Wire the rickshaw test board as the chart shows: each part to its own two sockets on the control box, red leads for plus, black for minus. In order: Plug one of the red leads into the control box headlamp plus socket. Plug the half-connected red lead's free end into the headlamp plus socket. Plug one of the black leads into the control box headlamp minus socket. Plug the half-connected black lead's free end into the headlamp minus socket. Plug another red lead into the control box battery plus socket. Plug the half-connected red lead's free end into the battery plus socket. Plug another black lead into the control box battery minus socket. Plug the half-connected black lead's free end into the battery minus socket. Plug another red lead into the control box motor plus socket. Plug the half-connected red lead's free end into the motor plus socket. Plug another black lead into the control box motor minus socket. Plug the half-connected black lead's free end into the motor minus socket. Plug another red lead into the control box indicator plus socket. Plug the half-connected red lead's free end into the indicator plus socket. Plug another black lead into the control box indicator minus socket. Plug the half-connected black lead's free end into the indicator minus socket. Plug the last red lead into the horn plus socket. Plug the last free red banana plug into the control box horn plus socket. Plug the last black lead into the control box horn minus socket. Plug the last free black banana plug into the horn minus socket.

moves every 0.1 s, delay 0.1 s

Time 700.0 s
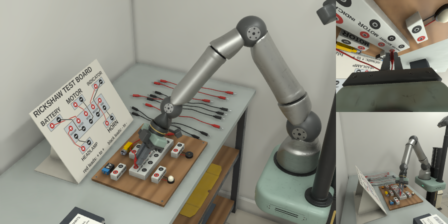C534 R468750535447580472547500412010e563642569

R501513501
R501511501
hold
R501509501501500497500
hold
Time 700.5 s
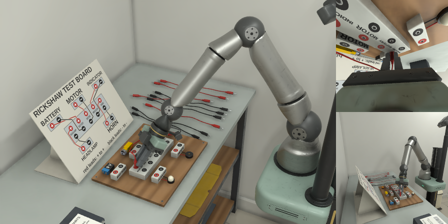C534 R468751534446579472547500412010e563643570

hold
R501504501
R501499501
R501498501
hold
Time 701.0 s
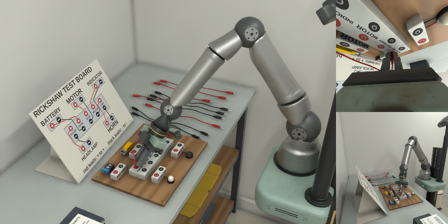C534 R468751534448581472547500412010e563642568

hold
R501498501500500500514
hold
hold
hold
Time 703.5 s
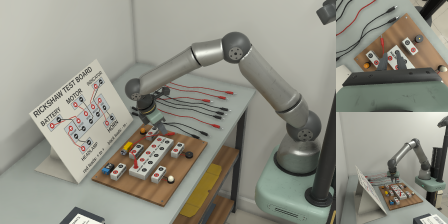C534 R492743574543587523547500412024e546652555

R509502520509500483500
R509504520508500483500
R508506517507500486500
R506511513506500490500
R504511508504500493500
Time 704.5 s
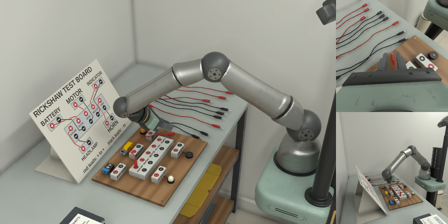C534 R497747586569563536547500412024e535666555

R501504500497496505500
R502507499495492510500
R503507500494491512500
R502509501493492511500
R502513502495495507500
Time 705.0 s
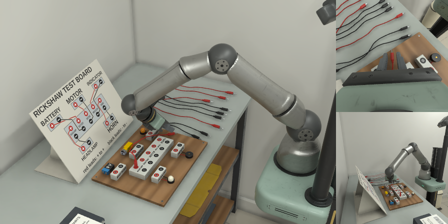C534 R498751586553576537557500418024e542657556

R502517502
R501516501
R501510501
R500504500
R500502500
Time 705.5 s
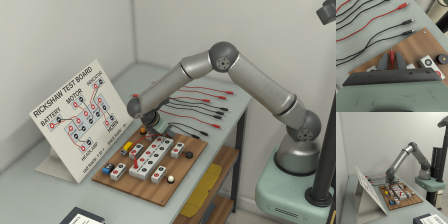C534 R499757587551578537559500419024e541658557

hold
R500500500
hold
hold
R500500500500500500476
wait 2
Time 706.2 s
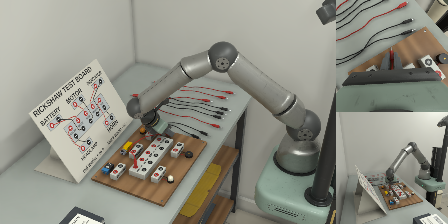C534 R499757587551578537559500419010e541658557

hold
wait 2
R498482496499500501500
R496464491497499503500
R494455485496499505500
R491455481496499506500
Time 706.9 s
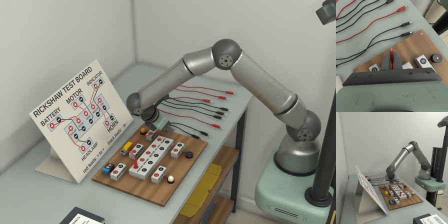C534 R498747584548580535559500420010e547651556

R489454477496499506500
R489454475495499506500
R488456473494499507500
R487458471495499507500
R484465465494498507500
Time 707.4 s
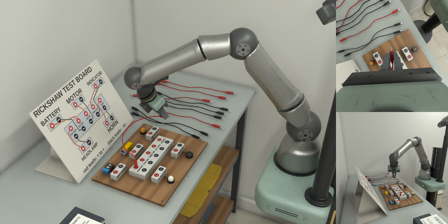C534 R492722571536589528561500421010e557643552

R481474459493498508500
R480481455493499509500
R480485453494499508500
R479487454494498508500
R478488453493498509500
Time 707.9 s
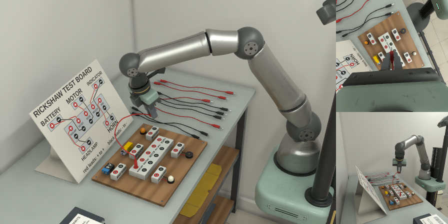C534 R481709547522596518563500423010e557643547

R480489453492498509500
R483493455491498510500
R492502467490498512500
R503512481488498514500
R511519493487497514500
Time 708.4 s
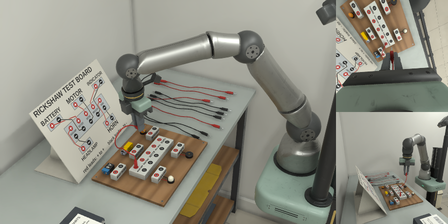C534 R473707525505600504566500425010e559642544

R515524499487497514500
R517526502487497514500
R518526502487497513500
R516526501487497513500
R515528501487497513500
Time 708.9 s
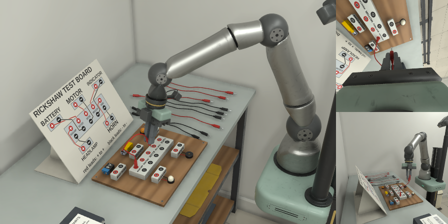C534 R482721524477595477571500429010e580631552

R511531501487497513500
R506534500487497513500
R502532500489498511500
R500528499491499508500
R498522498494499505500
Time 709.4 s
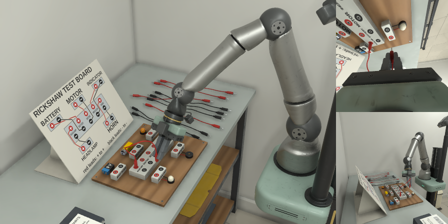C534 R486738524459580456574500432010e577634565

R498516498497499503500
R499509498
hold
hold
hold
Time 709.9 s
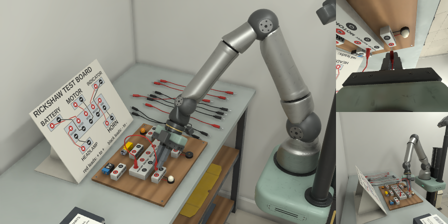C534 R486744523457576452574500433010e574637571

hold
R499504499504500497500
R499508499507500494500
R499508498505500495500
R499506501502500498500
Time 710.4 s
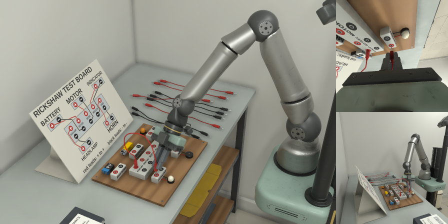C534 R485746523461581457574500433010e572636564

R500505501
R500507501
R500508501
hold
hold
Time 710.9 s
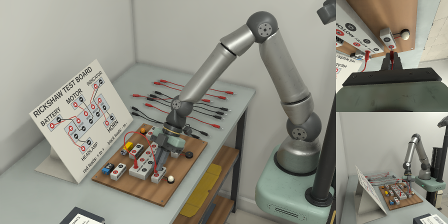C534 R485746523461581456575500434010e571636565

R500503501
R500499501
R501500501
R501502500
R500505501
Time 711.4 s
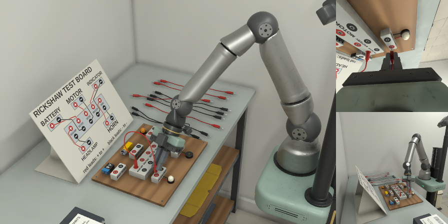C534 R485746523462582457574500433009e572636564

R500505500
R500504500
hold
hold
hold
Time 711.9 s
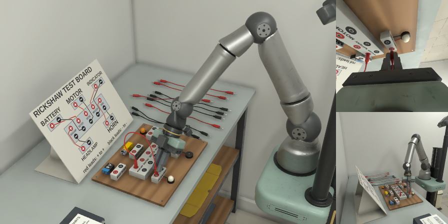C534 R486748523461582457575500433009e571637565

R500506500
R500510500
R500512500
R500514500
R500511500
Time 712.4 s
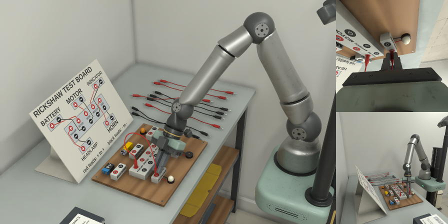C534 R486750523461581457574500433009e569638567

hold
hold
R500512500
R500514500
hold
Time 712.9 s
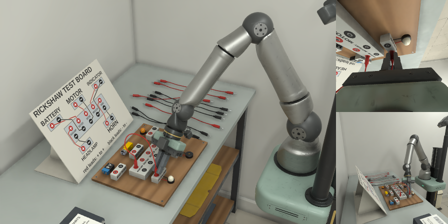C534 R486750523460580456575501433009e569639569

hold
R500515500
R500517500
hold
hold
hold
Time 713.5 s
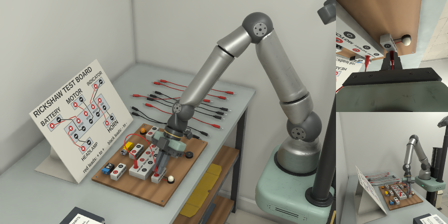C534 R486751523460580456575501433009e568639570

R500507500
R500500500
R500498500
hold
hold
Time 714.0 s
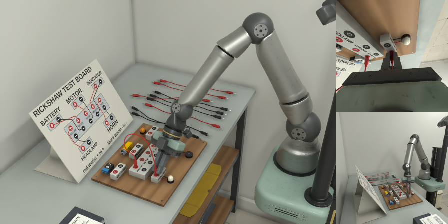C534 R486751523461582457574500433009e569638567

R500498500500500500515
hold
hold
hold
R504494505501500499500
R512482514501501499500
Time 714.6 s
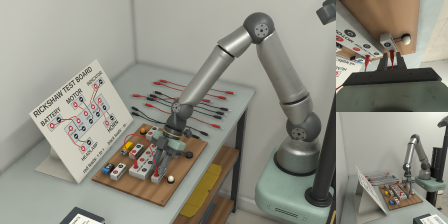C534 R486750524462582457574500433024e571637566

R518478520503505497500
R519484524506509493500
R517491522508512491500
R515497521508514490500
R513501519508514489500
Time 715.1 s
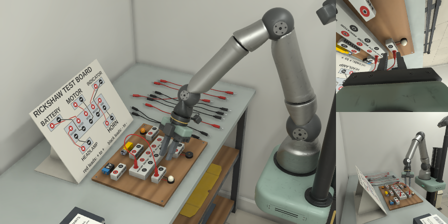C534 R495741535465589471564500423024e584630555

R512501519508514489500
R512500519507514489500
R512501519506514488500
R512502518506514488500
R513501518505514488500
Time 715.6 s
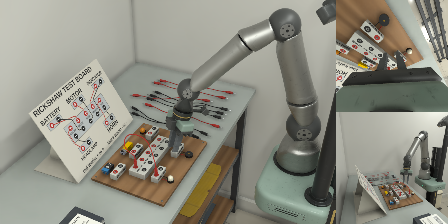C534 R501742545480598491541500409024e584629550

R512500518504514487500
R512501518504514487500
R512500517503514487500
R512500518502514487500
R511501519501514487500
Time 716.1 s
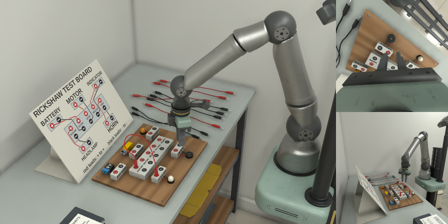C534 R508742555503600500515500401024e579631550

R511502518501514487500
R511502518500514487500
R511502517499513487500
R511502518499513487500
R511503518498514487500
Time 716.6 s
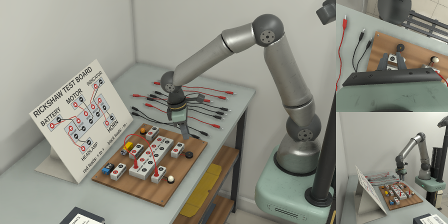C534 R514742565527596497489500401024e570635554

R511504518497514487500
R511503518497514487500
R511503518496513488500
R511503519495514488500
R511503519495514488500
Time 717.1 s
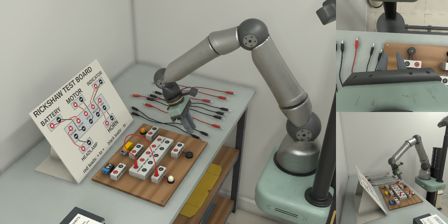C534 R520744575545588483465500406024e563640560

R511503519494513489500
R511503518493513489500e485516517
R510504519493514489500
R510504518493514489500
R511504519492514490500
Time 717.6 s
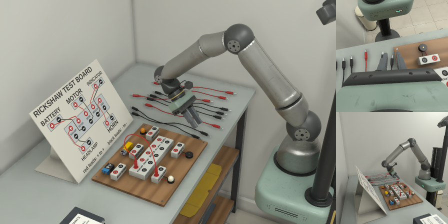C534 R525746585556573460442500419024e554649570

R509507517492512492500
R507512513494509494500
R504511507496505496500
R502506503
hold
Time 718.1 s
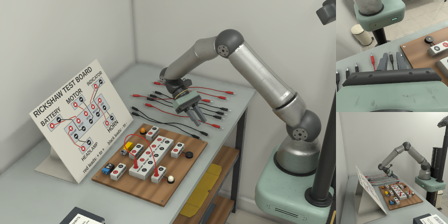C534 R530750593555559441427500432024e549658581

hold
hold
hold
R505506498500493500500
R509512496500487500500
R508517495500489500500
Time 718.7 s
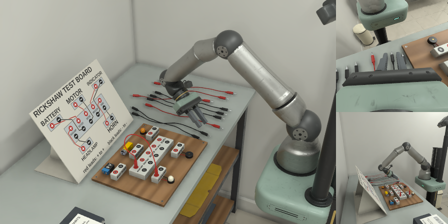C534 R532753592561559447434500425024e548659580

R505520497500495500500
R502517499
R501511499
R501506499
R500502500
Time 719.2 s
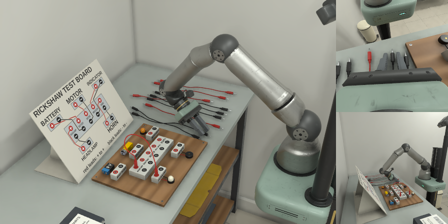C534 R533760591563559449437500422024e545662580

hold
hold
R500500500500500500476
hold
hold
hold
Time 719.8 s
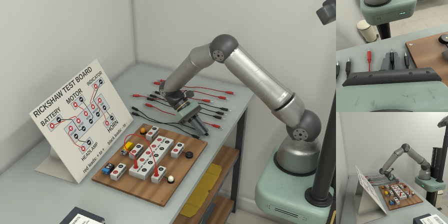C534 R533760591563559449437500422010e545662580

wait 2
R496480502504498504500
R491461504507496509500
R485453506509495512500
R479455510510495513500
R476454511510495514500
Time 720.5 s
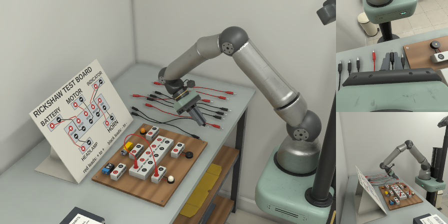C534 R528744594557572460442500418010e556648573

R475454512510494515500
R475455513510494515500
R475456512509495515500
R476456512509495515500
R477457509508494515500
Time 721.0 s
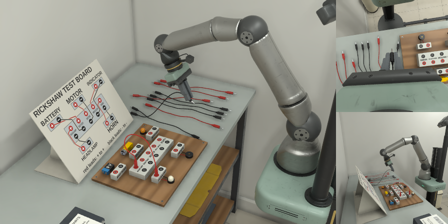C534 R514719600536591480451500413010e568638566

R484462499508493515500
R493470487507492515500
R507483470505492512500
R518496458503492508500
R522502452502492506500
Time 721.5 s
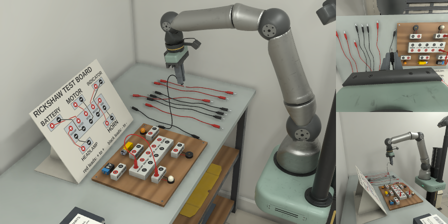C534 R511704592513599495464500407010e587629556

R524503452502492506500
R524504453502492506500
R523504453501492506500
R517506453501491507500
R508510455501489508500
